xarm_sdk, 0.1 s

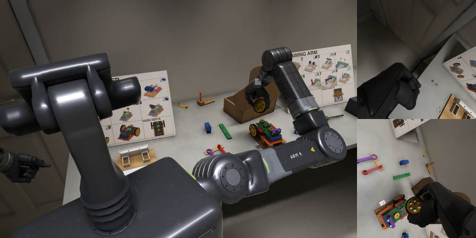R 291 -663 182, -22 -32 -92, 95 15 -27, 33, tips 16 15 124, 15 81 125, 7 45 63, -10 43 56, -22 42 51. L 510 117 118, -3 -80 -60, -61 -46 64, 0, tips 21 -44 80, 17 -48 125, 6 -43 74, -10 -40 66, -22 -39 60. Base. Camera -194 13 667, 70 -42 -57, -54 -84 -4
right.set_servo_cartesian([291.1, -662.8, 181.6, -163.5, 15.9, 103.4])
right.set_gripper_position(294)
right.move_thumb(16.3, 14.7, 124.4)
right.move_index(15.0, 81.0, 125.4)
right.move_middle(6.7, 44.7, 62.5)
right.move_ring(-10.1, 43.4, 55.5)
right.move_little(-21.8, 41.6, 50.8)
left.set_servo_cartesian([510.4, 116.6, 118.0, 133.4, -28.4, -26.1])
left.set_gripper_position(0)
left.move_thumb(21.0, -44.0, 80.3)
left.move_index(17.1, -48.1, 124.6)
left.move_middle(6.1, -43.5, 74.3)
left.move_ring(-10.1, -40.0, 66.3)
left.move_little(-22.3, -38.8, 59.7)
base.move(0.0, 0.0, 0.0)

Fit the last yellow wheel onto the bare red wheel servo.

right.set_servo_cartesian([286.4, -711.1, 140.8, -158.9, 28.0, 99.1])
right.set_gripper_position(158)
right.move_thumb(18.2, 41.1, 119.2)
right.move_index(17.6, 54.1, 120.5)
right.move_middle(6.7, 44.8, 62.4)
right.move_ring(-10.2, 43.7, 55.3)
right.move_little(-21.3, 41.2, 51.0)
left.set_servo_cartesian([510.3, 116.5, 117.7, 133.4, -28.4, -26.1])
left.move_thumb(21.0, -44.1, 80.4)
left.move_index(17.0, -47.9, 124.8)
left.move_middle(6.1, -43.2, 73.9)
left.move_ring(-9.9, -39.8, 66.8)
left.move_little(-22.2, -38.9, 59.9)
base.move(-0.1, -0.2, 0.0)
